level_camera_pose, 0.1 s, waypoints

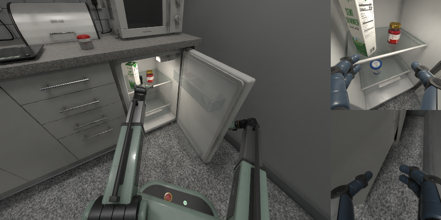R 438 757 634, -53 69 48, 67 0 74, 54, tips 0 -36 146, 12 35 147, -12 35 147. L -165 475 797, -9 40 91, 99 0 10, 105, tips 0 62 146, 12 -60 147, -12 -60 147. Camera 1090, 0 67 74, 100 0 0
R609689408447569548567500574054t500500500i500500500m500500500 L459619449491540591599500510105t500500500i500500500m500500500

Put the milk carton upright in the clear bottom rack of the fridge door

R609689408447569548567500574055 L443611460481534592598500521105
